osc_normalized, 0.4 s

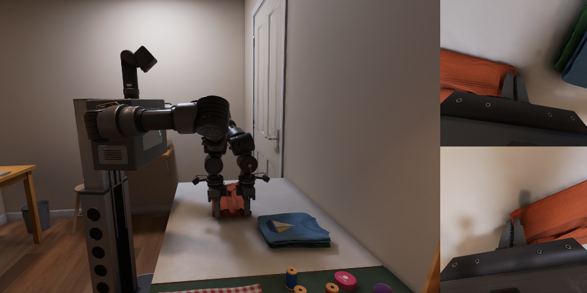R 425 -97 23, 5 3 -100, 0 100 3, 4. L 543 -71 21, 0 2 -100, 18 -98 -2, 4. Base. Camera 559 -1013 468, -13 98 -18, 99 12 -2

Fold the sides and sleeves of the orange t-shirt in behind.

[-0.002, -0.010, 0.165, -0.082, -0.022, -0.014, 0.94, 0.000, -0.007, 0.165, -0.072, -0.008, 0.000, 0.95, 0.000, 0.000, 0.000]
